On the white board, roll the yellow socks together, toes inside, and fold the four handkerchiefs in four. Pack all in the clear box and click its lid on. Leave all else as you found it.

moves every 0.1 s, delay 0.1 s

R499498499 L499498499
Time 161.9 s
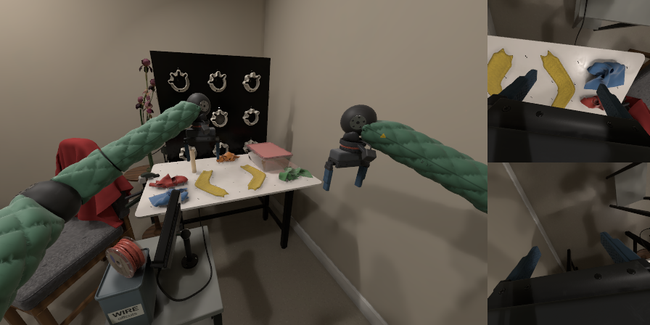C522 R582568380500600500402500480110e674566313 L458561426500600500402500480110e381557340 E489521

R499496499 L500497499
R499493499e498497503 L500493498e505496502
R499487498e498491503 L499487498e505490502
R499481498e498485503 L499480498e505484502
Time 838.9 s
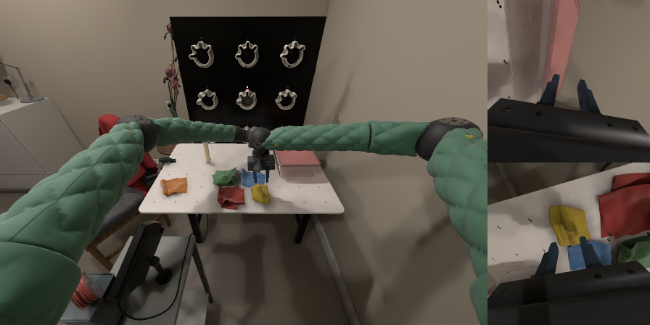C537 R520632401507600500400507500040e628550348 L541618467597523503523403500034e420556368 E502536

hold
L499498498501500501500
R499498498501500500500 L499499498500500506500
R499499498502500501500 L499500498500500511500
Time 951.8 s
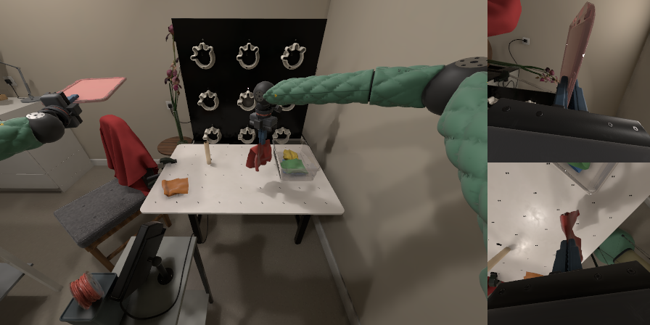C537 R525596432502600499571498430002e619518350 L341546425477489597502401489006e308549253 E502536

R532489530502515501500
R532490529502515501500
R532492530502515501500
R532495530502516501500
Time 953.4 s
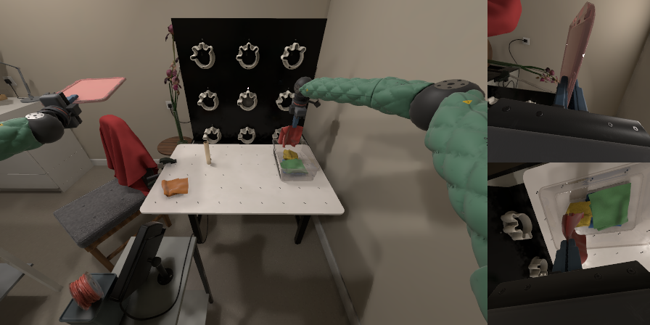C537 R571601480500598518503518402002e619529353 L340547424477489597502401489006e308549252 E502536

hold
hold
hold
hold
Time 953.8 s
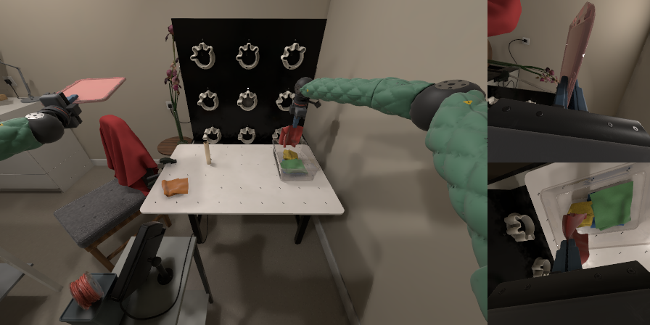C537 R571601481500598518502518402002e619529353 L340547425477489597502401489006e308549252 E502536

hold
hold
hold
hold
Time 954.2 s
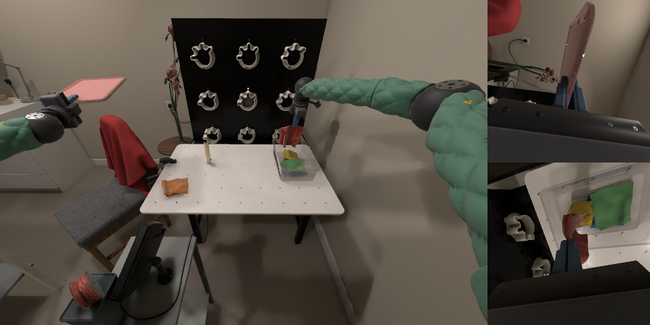C537 R571601480500598518502518402002e619529353 L340547425477489597502401489006e308549252 E502536

hold
hold
hold
hold
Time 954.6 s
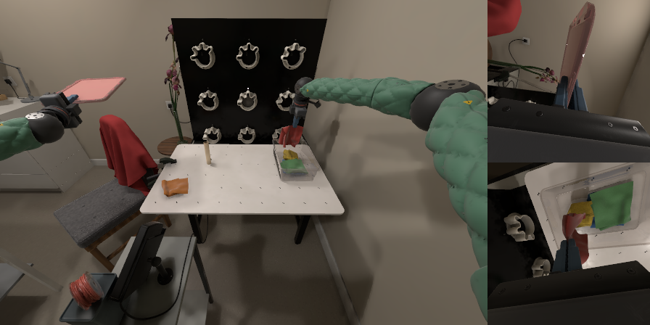C537 R571601480500598518502518402002e619529353 L340547425477489597502401489006e308549252 E502536

hold
hold
hold
R503499488496501500500
R505499475493501500500
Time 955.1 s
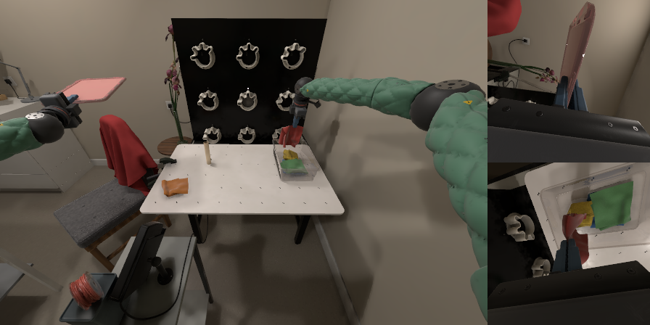C537 R571601480500598518502518402002e619529352 L340547425477489597502401489006e308549252 E502536

R507500460491500500500
R509500450491500500500e519494490
R509501445490500500500
R507501446490500500500
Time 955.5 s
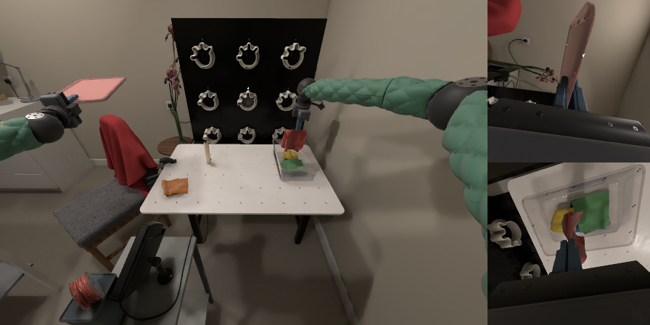C537 R574602464501600506502506400002e631525346 L340546424477489597502401489006e307549252 E502536

R504507450491500500500
R502513454492500500500
R502520461493500500500
R501524470493500500500
